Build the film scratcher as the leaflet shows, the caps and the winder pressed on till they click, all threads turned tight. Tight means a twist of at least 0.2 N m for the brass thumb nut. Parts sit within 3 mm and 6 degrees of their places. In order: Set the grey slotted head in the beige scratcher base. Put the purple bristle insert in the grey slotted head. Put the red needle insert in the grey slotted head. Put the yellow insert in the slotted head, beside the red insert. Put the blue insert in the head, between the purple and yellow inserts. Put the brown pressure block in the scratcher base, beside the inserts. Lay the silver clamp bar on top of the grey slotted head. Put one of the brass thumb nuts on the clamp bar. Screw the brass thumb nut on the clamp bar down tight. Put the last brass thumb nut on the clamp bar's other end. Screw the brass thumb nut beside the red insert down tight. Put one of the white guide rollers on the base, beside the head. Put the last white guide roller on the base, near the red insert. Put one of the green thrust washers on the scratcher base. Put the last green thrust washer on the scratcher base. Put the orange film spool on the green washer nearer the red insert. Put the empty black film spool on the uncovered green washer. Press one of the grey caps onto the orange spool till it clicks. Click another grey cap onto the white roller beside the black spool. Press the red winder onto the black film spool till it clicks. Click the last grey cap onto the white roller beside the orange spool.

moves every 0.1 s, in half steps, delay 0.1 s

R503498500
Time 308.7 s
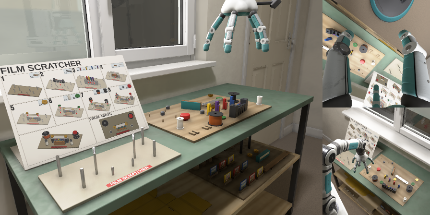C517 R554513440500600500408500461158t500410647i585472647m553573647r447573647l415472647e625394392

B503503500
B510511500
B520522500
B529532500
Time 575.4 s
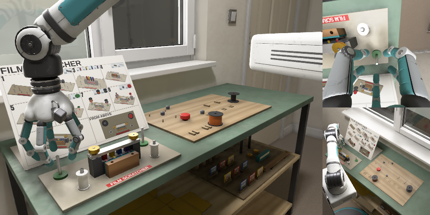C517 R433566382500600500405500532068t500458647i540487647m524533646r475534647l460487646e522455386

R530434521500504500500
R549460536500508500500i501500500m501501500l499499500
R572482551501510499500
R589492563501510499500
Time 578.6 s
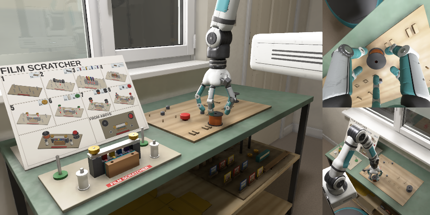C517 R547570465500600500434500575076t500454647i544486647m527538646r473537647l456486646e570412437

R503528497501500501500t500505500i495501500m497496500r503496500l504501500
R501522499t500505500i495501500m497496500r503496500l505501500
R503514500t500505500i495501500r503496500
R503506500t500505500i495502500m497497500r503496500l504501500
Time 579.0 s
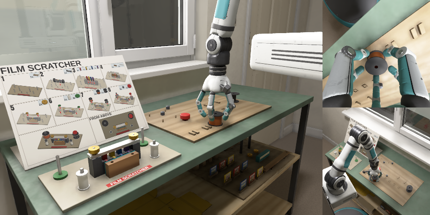C517 R547576465500600500434500575064t500461647i538488647m524533646r476532647l461487646e567416440

Rt500505500i495502500m497497500r503496500l504502500
Rt500505500i495502500m498497500r503496500l504502500
Rt500505500i495502500m498496500r503496500l504501500
Rt500505500i495502500m498496500r503496500l504501500
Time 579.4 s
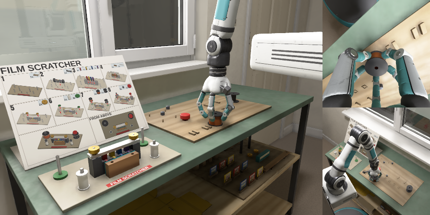C517 R547576465500600500434500575053t500467647i532490647m521529646r480527647l466489646e567417441

Rt500505500i495502500m498497500r503496500l504501500
Rt500505500i495501500m497497500r504496500l504501500
Rt500500499i499500499m497497500r501500499l504501500
Rt500499499m499499500l504501500
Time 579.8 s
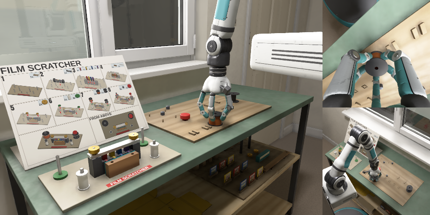C517 R547576465500600500434500575046t500471647i529491647m519526647r482525648l470490646e567417441

Ri500500499m501501500l504502500
Rt500504499i494502499m498497499r504495499l503501499
Rt500508498i489503497m495492497r507491497l507503497
R501496499t500511496i485504494m491488494r509487494l511504494
R501492499m492489495
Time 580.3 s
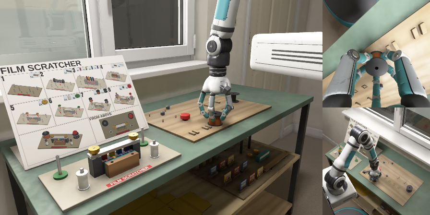C517 R547576465500600500434500575044t500471646i528491647m518525647r483525647l473491646e567417441

R503484500
R503478500
R503476500i487505494l510503496
R501478499
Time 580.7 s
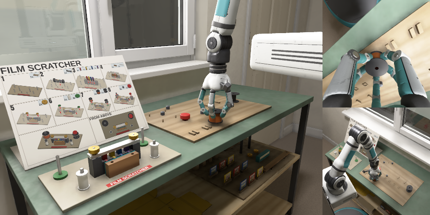C517 R547573465500600500434500575043t500472646i528491647m518525646r483524647l473491646e568415439

R501484499
hold
hold
hold
R503486500
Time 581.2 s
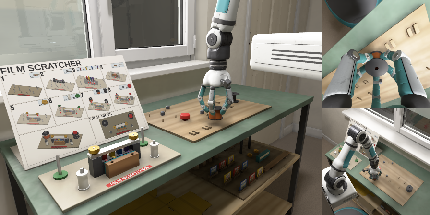C517 R547571465500600500434500575043t500472646i528491647m518525646r482524647l473491646e570413437

R500468497
R490442491500498500500
R478422480500496500500
R458416466500492500500
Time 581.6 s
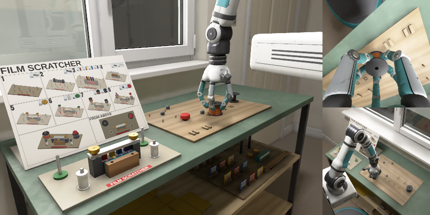C517 R546564464500600500434500575043t500472646i528491647m518525646r482524647l473491646e572408433

R439426451500490500500
R419450441500486500500
R406472432497484500500
R401488425497484500500
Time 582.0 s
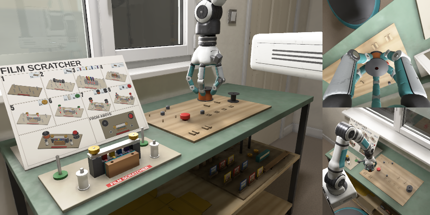C517 R533549455500600501428499570043t500472646i528491647m518525646r482524647l473491646e574400419

R399496424499484501500
R399500424499484501500
R398500425499484501500i486504494m494489495r510488494l509504496
R398500422499482501500
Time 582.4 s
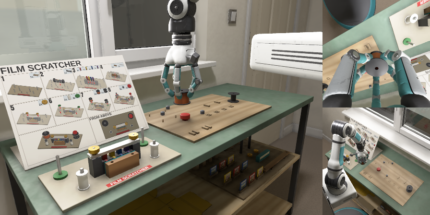C517 R510548438501600500420500561043t500472646i528491647m518525646r482524647l473491646e565403412

R398500422499482501500
R397498424499484501500
R398498425499484501500
R399498424500484503500
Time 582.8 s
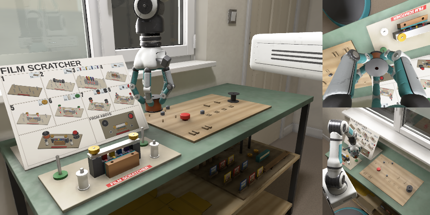C517 R488548422501600500413501550043t500472646i528491647m518525646r483524647l473491646e553409405

R399498424500484503500
R399498424499482501500
R399498424499482501500
R399498424499484501500
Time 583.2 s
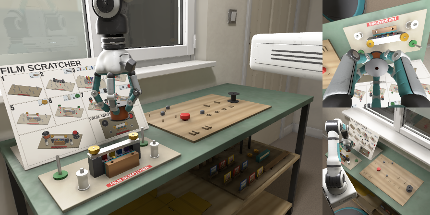C517 R465548405501600500408500538043t500472646i528491647m518525646r483524647l473491646e542418397

R401498425499484501500
R411500431499486501500i486505494m492490495l509503497
R423504442500488503500
R442516457500490503500
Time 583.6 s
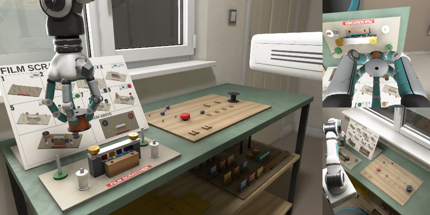C517 R443548389501600500404501527043t500472646i528491647m518525646r483524647l473491646e531433390

R463530470499492501500
R482542484
R493546493
R500538497
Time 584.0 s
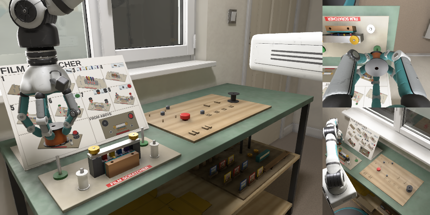C517 R434555382501600500402501522043t500472646i528491647m518525646r483524647l473491646e525446386

R503522500
R503508500
hold
hold
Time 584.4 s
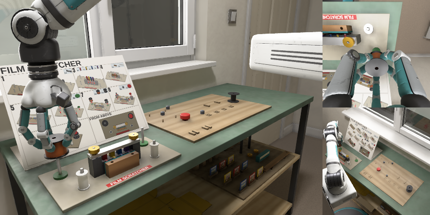C517 R433561382500600500402500522043t500472646i528491647m518525646r483524647l473491646e524450386

hold
R504500501
R504502501
R503504500i486505494m494490496r509487493l508503497
R503504500
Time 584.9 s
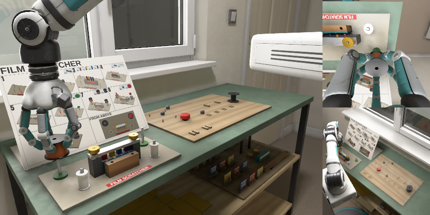C517 R434562382500600500402500522043t500472646i528491647m518525646r483524647l473491646e524450386

R503506500
R503506500
hold
hold
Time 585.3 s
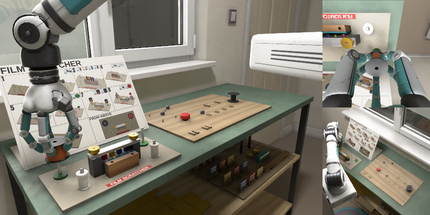C517 R433563382500600500402500522043t500472646i528491647m518525646r482524647l473491646e523451386

hold
hold
R503506500
R503518500
R503532500
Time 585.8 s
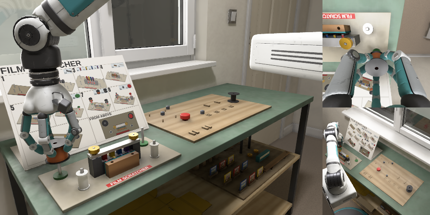C517 R433565382500600500402500522043t500472646i528491647m518525646r482524647l473491646e523452386

R503542500
R503536500
R503524500
R503514500t499509497m494490495r510487493
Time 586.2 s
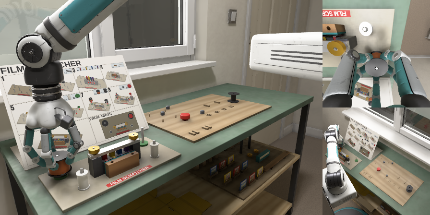C517 R433573382500600500402500522043t500472646i528491647m518525646r482524647l473491646e522457386

R503510500
R503504500
hold
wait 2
R503498500t500505498i493503497m497495498r505494497l504502499
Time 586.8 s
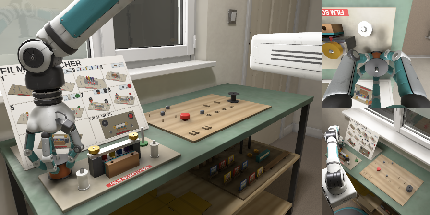C517 R433575382500600500402500522043t500472647i528491647m518525646r482524647l472491646e521459386

R503496500t500501500i499500500m500500501r500499500l501500500
Rt500499500i501500500m500501500r500501500l499500500
hold
Rt500499499i501500499m500500499r500500499l499500499
Rt500499500m501501500r499501500l499500500
Rt500495500i505498500m503504500r497504500l495498500
Rt500491500i508497500m506507500r495507500l492497500
Rt500489500i510497500m507508500r494508500l490497500
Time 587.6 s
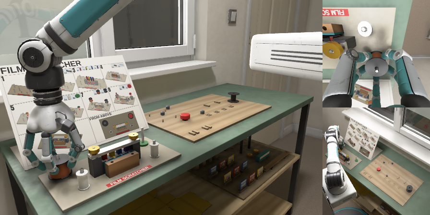C517 R434575382500600500402500522052t500467647i532490647m520528647r480528647l469490646e521459386

Rt500493500i507498500m504505500r496505500
hold
hold
hold
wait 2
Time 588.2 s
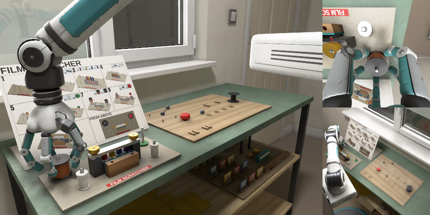C517 R433575382500600500402500522068t500458647i540487647m525534647r475534647l460487646e521459386

R503484500t500497500i503499500m502502500r498503500l497499500
R503466500t500494500i506498500m503504500r497505500l494498500
R503440500i505498500m503504500
R504420501
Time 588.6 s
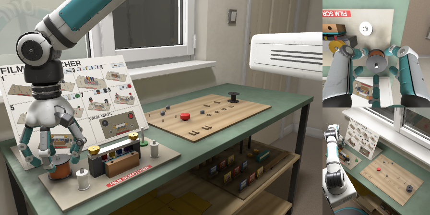C517 R433570382500600500402500522075t500454647i544486647m527537647r473537647l456486647e522456386

R512420511500502500500
R525434523500504500500
R543460541500508500500
R559480560500512500500
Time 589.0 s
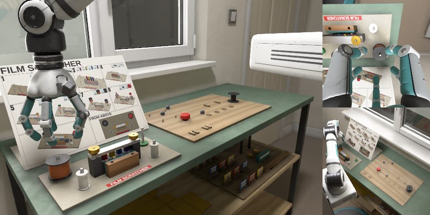C517 R437555385499600500403499524079t500452647i545485647m528539647r472538647l454485647e526443388

R577494576501516499500
R587496589501520499500
R592498593499520499500
R593498594499520499500
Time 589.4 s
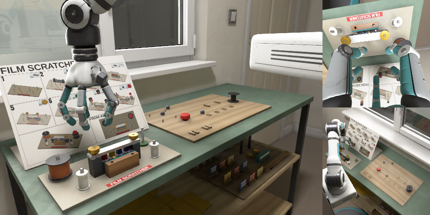C517 R453554403499600500407500536079t500452647i545485647m528539647r472539647l454485647e533429395

R595498595501520499500
R593498594501520499500
R593498594501520499500
R593498594501520499500
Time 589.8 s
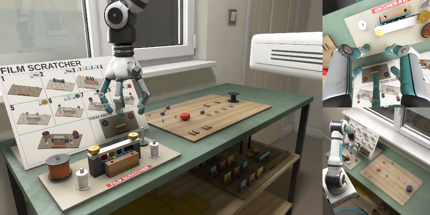C517 R473554423500600499413500550079t500452647i545485647m528539647r472539647l454485647e542419405

R593498594501520499500
R593498594501520499500
R593498594500520500500
R593498594500520500500
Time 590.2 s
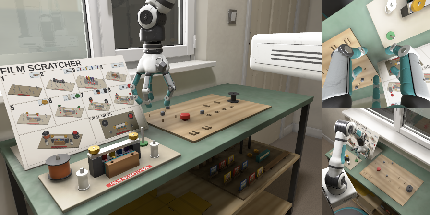C517 R493554444500600499422500563079t500452647i545485647m528539647r472539647l454485647e552413415

R593498594501520499500
R592496595503520500500
R593498594503518500500
R593498594501520499500
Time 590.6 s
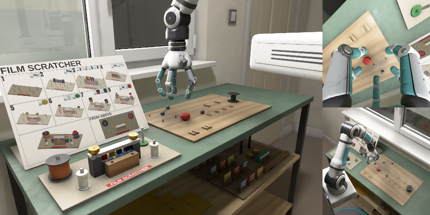C517 R513554465499600500432500574079t500452647i545485647m528539647r472539647l454485647e561410425

R593498594501520499500
R593498594501520499500
R593498594501520499500
R593498594501520499500
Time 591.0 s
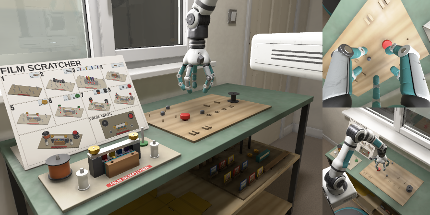C517 R533554486499600500444500583079t500452647i545485647m528539647r472539647l454485647e571410435

R593498594501520499500
R592498595501520499500
R592498595501520499500
R593500594501520499500
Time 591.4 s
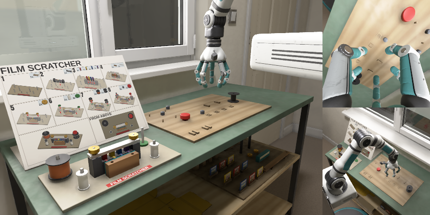C517 R553554507500600499457500590079t500452647i545485647m528539647r472539647l454485647e581413445

R593504594501520499500
R592510593503520500500
R586526587503518500500
R578542578500516500500
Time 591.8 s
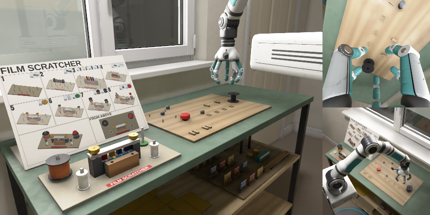C517 R573556528500600500471500596079t500452647i545485647m528539647r472539647l454485647e590420456

R561554560500512500500
R545554543501510499500
R524540524
R510524509503502500500
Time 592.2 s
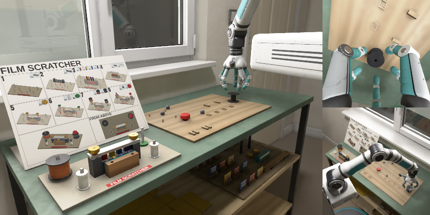C517 R585567540500600499480501598079t500452647i545485647m528539647r472539647l454485647e596433466

R501510501
hold
hold
hold
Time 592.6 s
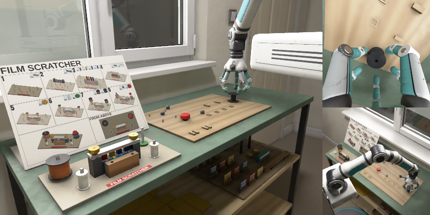C517 R586569541500600500480500598079t500452647i545485647m528539647r472539647l454485647e597436468

hold
hold
R500498497
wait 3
R501508499t500504500i496501500m498497500r502497500l503501500
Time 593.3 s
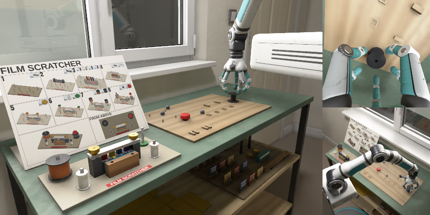C517 R585569540500600500480500598079t500452647i545485647m528539647r472539647l454485647e596435468

R501520499t500505500i495502500m497496500r503495500l505501500
R500530497t500505500m497496500
R500534497t500505500i495502500m497496500r503495500l505502500
R501530499t500505500i495501500m497496500r503496500l505502500
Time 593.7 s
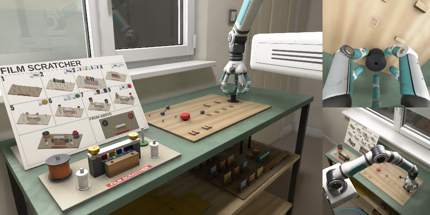C517 R585573540500600500480500598071t500457647i541487647m526535647r475535647l458486647e596438469

R501520499t500505500i495501500m497496500r504496500
Rt500505500i495501500m497496500r504496500l505502500
R501500499t500505500i495502500m497496500r503495500l505502500
Rt500505500i495502500m497496500r503495500
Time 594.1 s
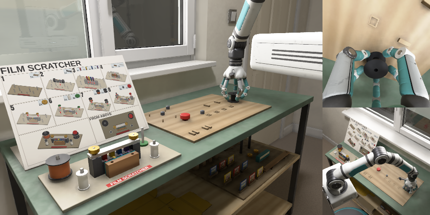C517 R585578540500600500480500598059t500463647i536488647m523531647r478530647l463488647e596441471

Rt500505500i495502500m497496500r503495500l505501500
Rt500505500i495502500m497496500r504495500l505501500
Rt500505500i495502500m497496500r504495500l505501500
Rt500505500i495502500m497496500r504495500l505502500
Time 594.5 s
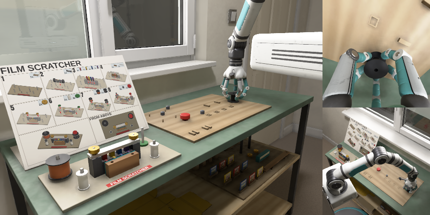C517 R585578540500600500480500598046t500469647i530490647m519526647r482524647l469490647e596442471

Rt500505500i495502500m497496500r504495500l505502500
Rt500505500i495501500m497496500r504495500l505502500
Rt500505500i495501500m497496500r504495500l505502500
Rt500505500i495501500m497496500r504495500l505502500
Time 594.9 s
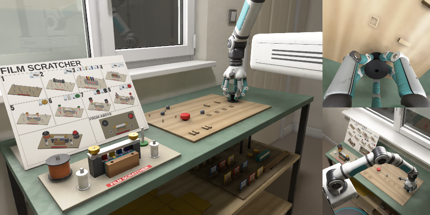C517 R585578540500600500480500598034t500476647i525492647m516522647r487519647l474492647e596442471

Rt500501500i495502500m497496500r501498499l505502500
Ri495502500m497496500l505502500
Ri494502500m499499500l505501500
Ri494502499l505501499
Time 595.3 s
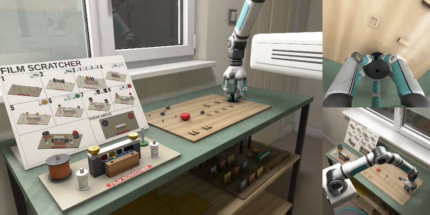C517 R585578540500600500480500598028t500477647i519494647m513518647r488517647l480494647e596442471

Ri499500499l505502499
Rt500502499i497501498m499498499r502498499l501500499
Rt500505498i492502496m496494497r505494497l505502497
Rt500508496i487504494m493490494r507490494l509503495
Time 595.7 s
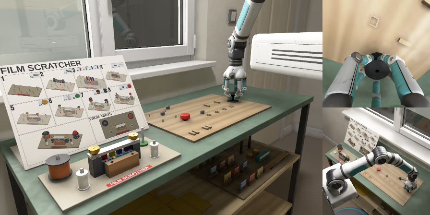C517 R585578540500600500480500598028t500477647i518494647m513518647r488517647l483495647e596442471

Rt500509496i485505493m492489494r508488493l512504494
R501496499m492490494r509489493l512504494
R501492499i487505493l513504493
R501484499t500505498r509490494
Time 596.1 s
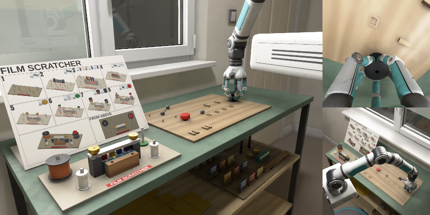C517 R585578540500600500480500598023t500481645i516495647m512516646r488516646l483494646e596441471

R501478499l512504494
R500476500l512505494
R500478497
R500486497
